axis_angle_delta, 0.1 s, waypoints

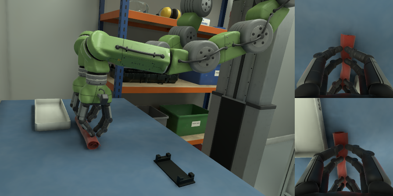R 593 -88 39, 0 0 -100, -100 0 0, 2, tips 18 -8 146, 18 10 147, -18 11 147, -18 -9 146. L 593 36 39, 0 0 -100, 100 0 0, 3, tips 18 8 146, 18 -11 147, -18 -11 147, -18 8 146. Base. Camera 757 636 308, -48 -85 -24, -88 47 11

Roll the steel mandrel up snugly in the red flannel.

right position: 1.0 0.0 -0.3; rotation: -0.61 -0.79 0.01 0.4; gripper: 0.6; thumb: 0.0 -0.4 0.2; index: 0.0 0.0 0.0; middle: 0.0 0.0 0.0; ring: 0.0 -0.4 0.1
left position: 1.1 0.0 -0.3; rotation: -0.81 -0.50 0.28 0.5; gripper: 0.7; thumb: 0.1 0.4 0.1; index: 0.0 0.0 0.0; middle: 0.0 0.1 0.0; ring: 0.0 0.5 0.1
base: 0.1 0.0 0.0
